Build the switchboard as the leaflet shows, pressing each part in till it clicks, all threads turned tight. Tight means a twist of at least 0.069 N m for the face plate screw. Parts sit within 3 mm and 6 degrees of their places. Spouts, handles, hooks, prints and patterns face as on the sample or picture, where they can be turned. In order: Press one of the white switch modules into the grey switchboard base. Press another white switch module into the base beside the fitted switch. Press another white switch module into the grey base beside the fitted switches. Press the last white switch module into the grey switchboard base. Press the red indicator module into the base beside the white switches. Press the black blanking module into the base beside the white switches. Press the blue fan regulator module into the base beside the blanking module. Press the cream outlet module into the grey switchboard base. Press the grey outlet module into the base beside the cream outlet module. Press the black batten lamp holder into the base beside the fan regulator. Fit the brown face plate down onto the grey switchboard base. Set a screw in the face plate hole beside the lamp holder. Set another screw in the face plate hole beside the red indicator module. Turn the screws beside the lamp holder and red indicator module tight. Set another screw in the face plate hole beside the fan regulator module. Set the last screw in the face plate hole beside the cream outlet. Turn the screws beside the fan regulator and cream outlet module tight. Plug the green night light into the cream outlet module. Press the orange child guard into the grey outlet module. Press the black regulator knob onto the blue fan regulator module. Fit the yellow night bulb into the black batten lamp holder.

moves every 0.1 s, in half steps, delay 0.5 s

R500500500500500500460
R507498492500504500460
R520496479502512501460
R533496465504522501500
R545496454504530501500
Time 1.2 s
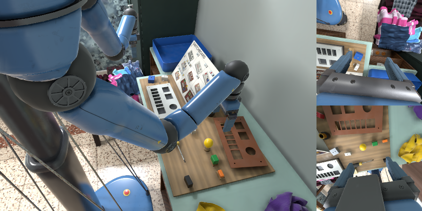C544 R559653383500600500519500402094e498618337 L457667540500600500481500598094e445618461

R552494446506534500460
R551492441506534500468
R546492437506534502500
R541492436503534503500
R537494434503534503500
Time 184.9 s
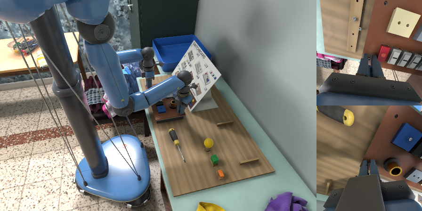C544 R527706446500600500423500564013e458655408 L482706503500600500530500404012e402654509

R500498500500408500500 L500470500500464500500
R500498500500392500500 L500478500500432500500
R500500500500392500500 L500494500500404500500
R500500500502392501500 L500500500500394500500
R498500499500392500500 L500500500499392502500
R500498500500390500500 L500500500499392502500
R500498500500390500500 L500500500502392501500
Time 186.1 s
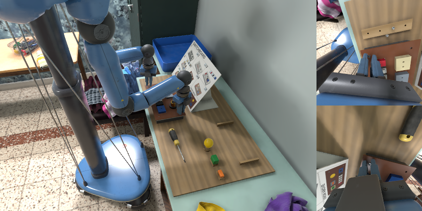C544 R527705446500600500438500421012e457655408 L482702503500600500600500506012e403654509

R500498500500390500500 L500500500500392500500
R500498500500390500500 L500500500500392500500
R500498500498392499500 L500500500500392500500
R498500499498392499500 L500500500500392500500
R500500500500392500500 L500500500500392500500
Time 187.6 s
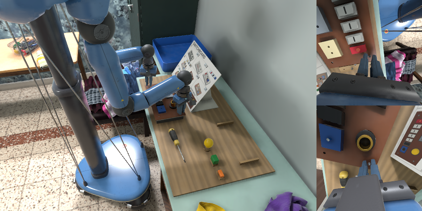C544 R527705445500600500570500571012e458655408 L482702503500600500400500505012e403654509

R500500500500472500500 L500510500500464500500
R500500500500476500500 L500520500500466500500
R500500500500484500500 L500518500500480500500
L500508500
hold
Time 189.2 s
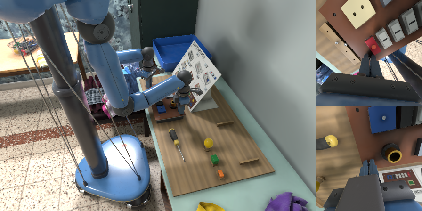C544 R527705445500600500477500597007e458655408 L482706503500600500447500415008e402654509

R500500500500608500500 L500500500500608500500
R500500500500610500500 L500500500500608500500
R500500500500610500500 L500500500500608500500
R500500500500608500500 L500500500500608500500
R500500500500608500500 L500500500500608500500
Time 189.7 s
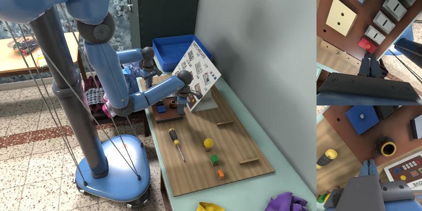C544 R527705445500600500522500597007e458655408 L482706503500600500415500447007e402654509

R500500500500608500500 L500500500500610500500
R500500500500608500500 L500500500500610500500
R500500500500610500500 L500500500500608500500
R500500500500610500500 L500500500499608502500
R500500500500608500500 L500500500499608502500
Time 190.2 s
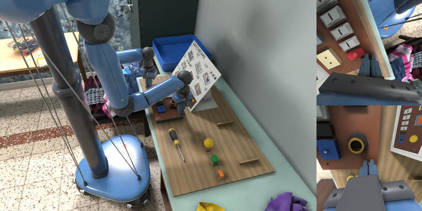C544 R527705445500600500596500529007e457655408 L482706503500600500411500546007e402654509

R500500500500608500500 L500500500500608500500
R500502500500608500500 L500500500500608500500
R500502500500608500500 L500500500500610500500
R500502500500608500500 L500500500500610500500
R500502500500610500500 L500500500500608500500
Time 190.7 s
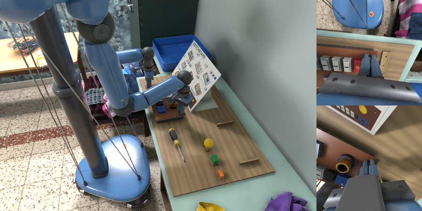C544 R527705445500600500573500432007e457655408 L482706503500600500496500600007e402654509

R500502500500608500500 L500500500500608500500
R500502500500608500500 L500500500500608500500
R500502500500610500500 L500500500500608500500
R500502500500610500500 L500500500500610500500
R500502500500608500500 L500500500500608500500
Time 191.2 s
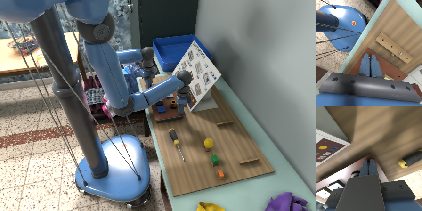C544 R527705446500600500478500402007e457655408 L482706503500600500584500554007e402654509

R500502500500608500500 L500500500500608500500
R500502500500608500500 L500500500500608500500
R500502500500604500500 L500500500500600500500
R500502500501586498500 L500500500500562500500
R500502500501560498506 L500500500500520500506
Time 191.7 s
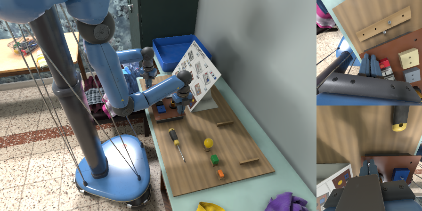C544 R527705446500600500405500470007e458655408 L482706503500600500589500454007e402653509

R500502500500532500500
L500500500500500500500
hold
L500500500
hold
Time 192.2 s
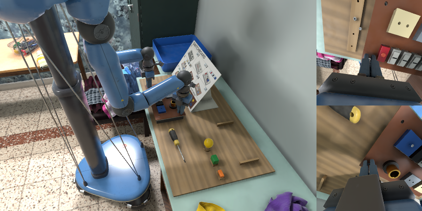C544 R527705446500600500418500557007e457655408 L482706503500600500530500404007e402653509

hold
R500498500500454500500 L500484500500484500500
R500498500500408500500 L500472500500462500500
R500500500500392500500 L500480500500432500500
R500500500500392500500 L500494500499406502500
R500500500500392500500 L500498500499394502500
R500500500500390500500 L500500500500392500500
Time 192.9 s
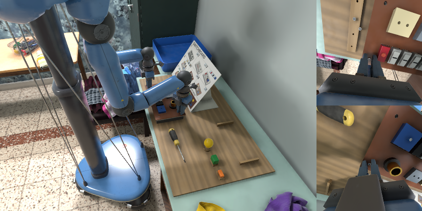C544 R527706446500600500423500564013e457655408 L482706503500600500529500404013e402653509

R500500500500390500500 L500500500500392500500
R500500500500392500500 L500500500500390500500
R500500500500392500500 L500500500502390501500
R498500499500392500500 L500500500502392501500
R498498499500390500500 L500500500500392500500
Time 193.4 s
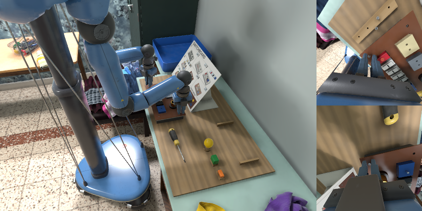C544 R527706446500600500404500473013e457655408 L482702503500600500584500446013e403654509

R500498500498390499500 L500500500500392500500
R500500500498392499500 L498500499500390500500
R500500500500392500500 L500498500500392500500
R500500500500392500500 L500498500500392500500
R500500500500392500500 L500500500500390500500
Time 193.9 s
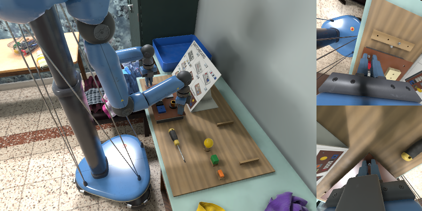C544 R527706446500600500475501403013e457655407 L482702503500600500589500546013e403654509

R500500500500390500500 L500500500500392500500
R500500500500390500500 L500500500500392500500
R500500500498392499500 L500500500500392500500
R500498500498392499500 L500500500500392500500
R500498500500392500500 L500500500500390500500
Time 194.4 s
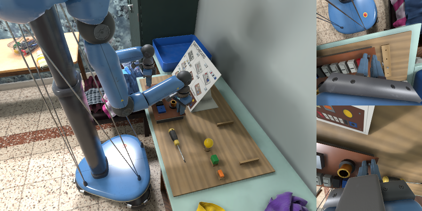C544 R527706446500600500571500430013e457655407 L482702503500600500505500600013e403654509

R500500500500392500500 L498500499500390500500
R500500500500392500500 L498498499501392498500
R500500500500390500500 L500498500501392498500
R500500500500392500500 L500500500500392500500
R500500500500398500500 L500500500500396500500
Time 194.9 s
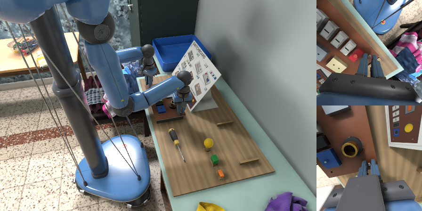C544 R527706446500600500596500527013e457655408 L482702503499600500416500555013e403654509

R500498500500426500500 L501500498500424500500
R500498500500458500500 L501502498500454500500
R500500500500472500500 L500512500500464500500
R500500500500476500500 L499520502500468500500
R500500500500486500500 L500518500500480500500
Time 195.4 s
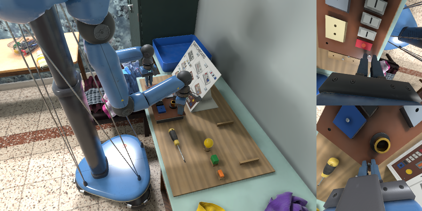C544 R527706446500600500516500599013e458655408 L482702503500600500416500446013e402654509

L500508500
L500502500
R500498500500500500500
R500498500500500500495 L500500500500500500494
hold
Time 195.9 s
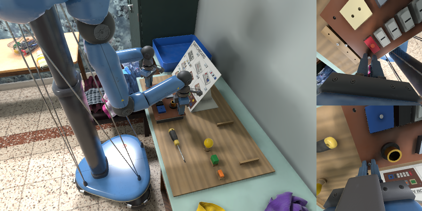C544 R527706446500600500480500598013e458655408 L482705503500600500445500417013e402654509

R500500500500500500495
R500500500500500500497
L500500500500500500497
hold
L500500500500500500497
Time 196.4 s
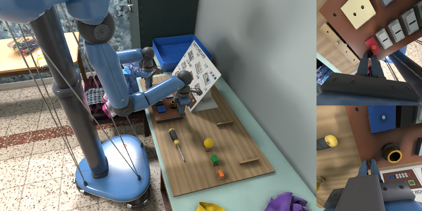C544 R527705446500600500478500597012e458655408 L482706503500600500447500415013e402654509

R500500500500500500497
R500500500500508500500 L500500500500508500500
R500500500500546500500 L500500500500546500500
R500500500500586500500 L500500500500588500500
R500500500500604500500 L500500500500606500500
R500500500500608500500 L500500500500608500500
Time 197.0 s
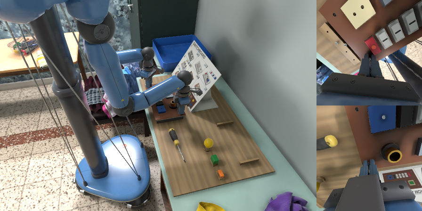C544 R527705446500600500478500597008e458655408 L482706503500600500447500415007e402654509

R500500500500610500500 L500500500500608500500
R500500500500610500500 L500500500500608500500
R500500500500608500500 L500500500500608500500
R500500500500608500500 L500500500500610500500
R500500500500608500500 L500500500500610500500
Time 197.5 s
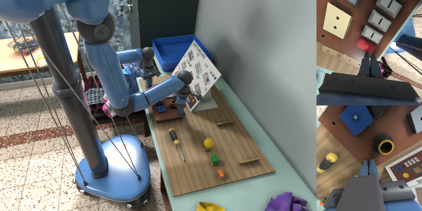C544 R527706445500600500532500595007e458655408 L482706503500600500410500456007e402654509

R500500500500610500500 L500500500500608500500
R500500500500610500500 L502500501500608500500
R502502501500608500500 L502500501500608500500
R502502501500608500500 L502500501500608500500
R502502501500608500500 L502500501500608500500
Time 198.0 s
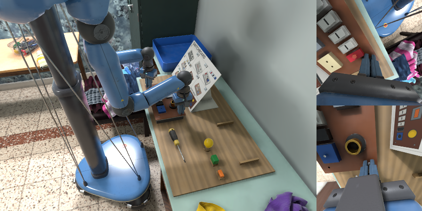C544 R527706445500600500598500520007e457655408 L481706503500600500417500556007e402654509

R502502501500608500500 L500500500500610500500
R502502501500610500500 L500500500500610500500
R502502501500610500500 L500500500500608500500
R502502501500608500500 L500500500500608500500
R503502499500608500500 L500500500500610500500
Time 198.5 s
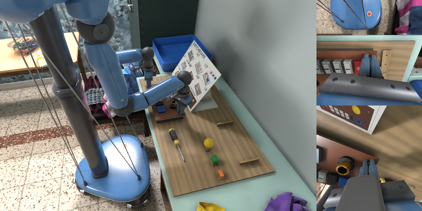C544 R527706445500600500566500425007e457655408 L481706503500600500506500600007e402654509

R503502499500610500500 L501500498500610500500
R503502499500610500500 L500500500500608500500
R503502499500608500500 L500500500500608500500
R503502499500608500500 L500500500500608500500
R501502498498608499500 L500500500500608500500
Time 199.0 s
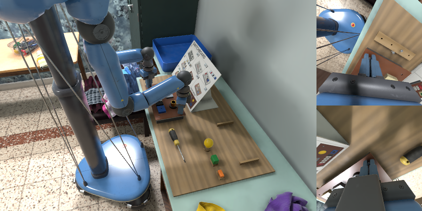C544 R527706446500600500458500409007e457655408 L482706503500600500594500535007e402654509

R501502498498608499500 L500500500500608500500
R501502498500604500500 L500500500500600500500
R501502498500586500500 L500500500500562500500
R501502498498560499500
R501502498498532499500
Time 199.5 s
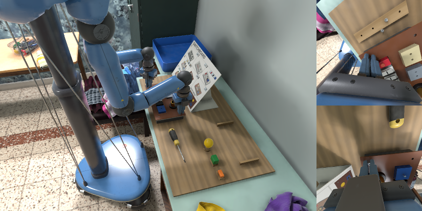C544 R527706446500600501402500480007e458655408 L482706503500600500584500445007e402654509

R501502498500510500500 L500500500500500500500
hold
hold
R501502498500500500506 L500500500502500501506
hold
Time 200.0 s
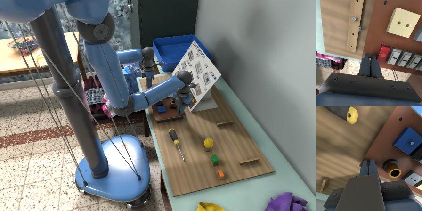C544 R527706446500600500422500563007e458655408 L482706503500600500529500404007e402654509

L500500500500500500500
hold
hold
hold
R497500501500474500500 L500492500500490500500
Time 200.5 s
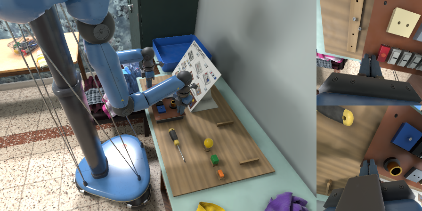C544 R527706446500600500424500565007e458655408 L482706503500600500529500404007e402654509

R497500501500430500500 L500478500500476500500
R500500500500400500500 L500474500500450500500
R500500500500392500500 L500486500500418500500
R500500500500392500500 L500498500500398500500
R500500500500392500500 L500500500500392500500
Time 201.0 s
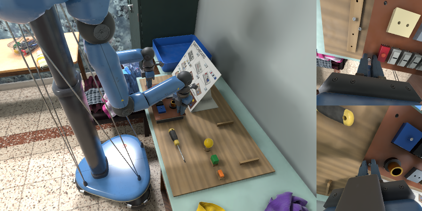C544 R527706445500600500422500563013e457655408 L482706503500600500530500405013e402654509

R500500500500390500500 L500500500500392500500
R500500500500390500500 L500500500500392500500
R500500500500398500500 L500500500500390500500
R500500500500412500500 L500500500500390500500
R500500500500432500500 L500500500500392500500
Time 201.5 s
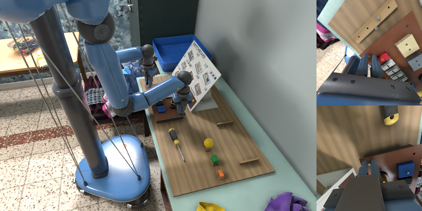C544 R527706445500600500404500473013e457655408 L482702503500600500584500446013e403654509

R500500500500454500500 L498500499500392500500
R500500500500474500500 L498500499500392500500
L500498500500390500500
L500498500500390500500
L501500498500392500500
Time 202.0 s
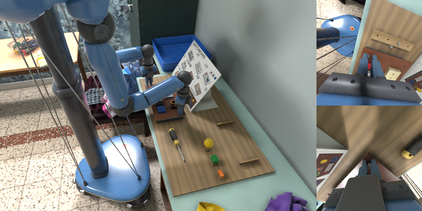C544 R527706446500600500469500405013e457655408 L482702503500600500584500555013e403654509

L501500498500392500500
L502500501500392500500
L500500500500392500500
L500500500500390500500
L500500500500390500500
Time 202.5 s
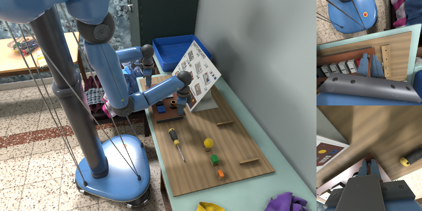C544 R527706446500600500481500402013e457655408 L481702503500600500505500600013e402654509

L500500500500392500500
L500500500500392500500
L500500500500392500500
L500498500501392498500
L500498500501390498500
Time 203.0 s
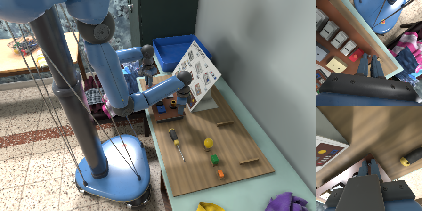C544 R527706446500600500480500402013e457655408 L482702503500600500416500554013e403654509

L500500500500408500500
L500500500500442500500
L500506500500462500500
L498518499500464500500
L498522499500472500500
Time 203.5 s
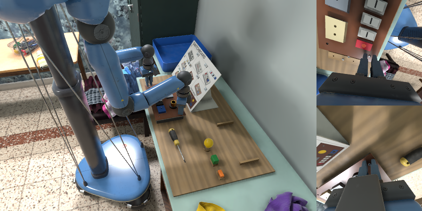C544 R527706446500600500480500402013e457655408 L482702503500600500411500455013e403654509

L500514500500488500500
L500506500
hold
L500500500
R500500500500500500494 L500500500500500500494
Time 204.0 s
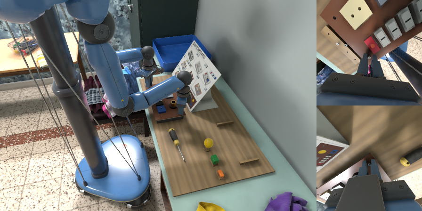C544 R527706446500600500480500402013e457655408 L481705503500600500445500417013e403654509

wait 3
R500500500500500500497
L500500500500500500497
R500500500500500500497
L500500500500500500497
R500500500500524500500 L500500500500524500500
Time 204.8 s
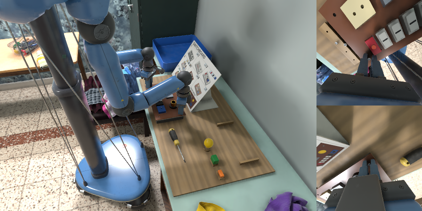C544 R527706445500600500480500402008e457655408 L482706503500600500447500415009e402654509

R500500500500568500500 L500500500500570500500
R500500500500598500500 L500500500500600500500
R500500500500608500500 L500500500500608500500
R500500500500610500500 L500500500500608500500
R500500500500610500500 L500500500500608500500
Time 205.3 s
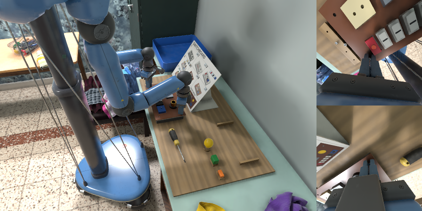C544 R527706445500600500480500402007e457655408 L482706503500600500447500415007e402654509

R500500500500608500500 L500500500500610500500
R500500500500608500500 L500500500500610500500
R500500500500608500500 L500500500500608500500
R500500500500608500500 L500500500500608500500
R500500500500582500500 L500500500500608500500
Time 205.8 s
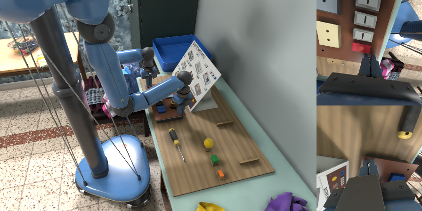C544 R527706445500600500413500451007e457655408 L482706503500600500401500486007e402654509

R500500500500538500500 L500500500500608500500
L500500500500610500500
L500500500500610500500
L500500500500608500500
L500500500500608500500
